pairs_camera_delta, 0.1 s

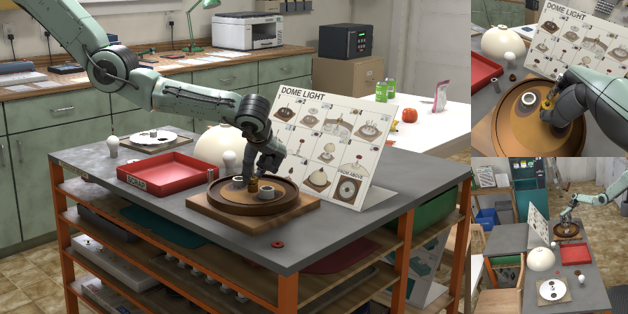R 49 50 1482, -25 82 51, 65 -25 72, 17, tips 20 30 149, 21 80 150, 9 54 76, -13 51 67. Base. Camera 606, -1 -95 -31

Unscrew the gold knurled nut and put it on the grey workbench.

position x=+0 y=+0 z=+0 grip=+5 thumb thumb_x=+0 thumb_y=-3 thumb_z=+0 index index_x=-1 index_y=+6 index_z=-1 middle middle_x=+0 middle_y=-2 middle_z=+10 ring ring_x=+0 ring_y=-3 ring_z=+8 | base forward=+0 left=+0 turn_left=+0.0
